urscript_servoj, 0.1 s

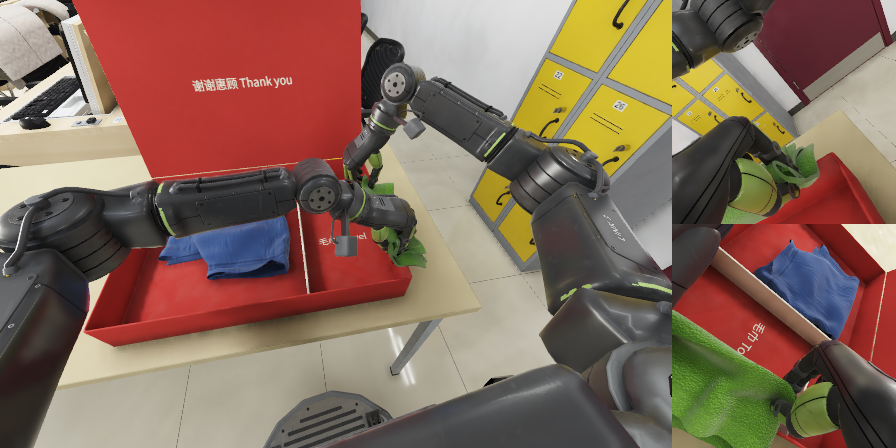R joints 80 41 -68 76 95 -89 -51, 536 -228 119, -3 -26 -97, 9 96 -26, 4, tips 17 41 123, 16 61 126, 4 58 126, -13 52 122, -27 54 109. L joints 86 4 -92 92 94 -37 -11, 357 -221 110, -3 -24 -97, 9 97 -24, 5, tips 14 -32 125, 22 -51 126, 5 -53 126, -12 -49 122, -27 -52 108. Torso joints 336. Base. Head -16 49. Camera 98 -24 522, 63 -18 -75, -28 -96 0
servoj([1.3897, 0.7107, -1.1824, 1.3177, 1.6660, -1.5533, -0.8863]) # right
rq_move(245) # right
set_thumb([0.017, 0.041, 0.123]) # right
set_index([0.016, 0.061, 0.126]) # right
set_middle([0.004, 0.058, 0.126]) # right
set_ring([-0.013, 0.052, 0.122]) # right
set_little([-0.027, 0.054, 0.109]) # right
servoj([1.4980, 0.0619, -1.6124, 1.6061, 1.6489, -0.6491, -0.1918]) # left
rq_move(242) # left
set_thumb([0.014, -0.032, 0.125]) # left
set_index([0.022, -0.051, 0.126]) # left
set_middle([0.005, -0.053, 0.126]) # left
set_ring([-0.012, -0.049, 0.122]) # left
set_little([-0.027, -0.052, 0.108]) # left
set_torso([0.336])
set_base([0.000, 0.000, 0.0000])
set_head([-0.2786, 0.8488])

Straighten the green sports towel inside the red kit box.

servoj([1.3745, 0.6787, -1.1923, 1.3205, 1.6425, -1.5304, -0.8624]) # right
rq_move(255) # right
set_thumb([0.020, 0.072, 0.106]) # right
set_index([0.020, 0.037, 0.116]) # right
set_middle([0.005, 0.047, 0.120]) # right
set_ring([-0.013, 0.053, 0.122]) # right
set_little([-0.027, 0.053, 0.109]) # right
servoj([1.4777, 0.1060, -1.6225, 1.6393, 1.6373, -0.6425, -0.2050]) # left
rq_move(255) # left
set_thumb([0.020, -0.074, 0.104]) # left
set_index([0.018, -0.029, 0.115]) # left
set_middle([0.005, -0.040, 0.120]) # left
set_ring([-0.011, -0.043, 0.119]) # left
set_base([0.000, 0.000, 0.0003])
